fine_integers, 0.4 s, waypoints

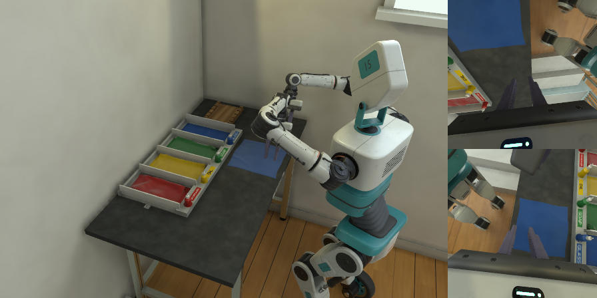R 489 -33 976, -18 40 -90, 91 42 0, 32. L 398 164 977, -18 39 -90, -91 -42 0, 32. Base. Camera -441 1294 2058, 57 -56 -60, -70 -72 1
48879,-3287,97572,-14760,-23054,-3421,3164,39802,16417,97691,-24061,15359,5377,3195,0,0,0

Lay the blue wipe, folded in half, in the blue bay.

48883,-3118,97574,-14763,-23070,-3386,3164,39742,16561,97688,-24074,15368,5348,3195,829,-20,-268
